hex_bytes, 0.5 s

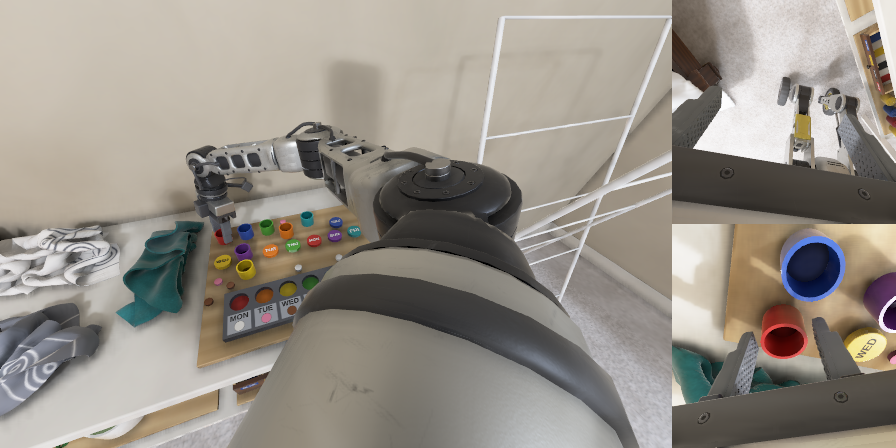R -321 451 445, -12 98 -13, 74 0 -67, 52. L -403 188 -198, 0 100 0, 40 0 91, 110. Base. Head -66 43. Camera 493, 0 68 73, 100 0 0

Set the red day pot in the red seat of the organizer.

800800800800800800AC4800800800800800800000800800800800800
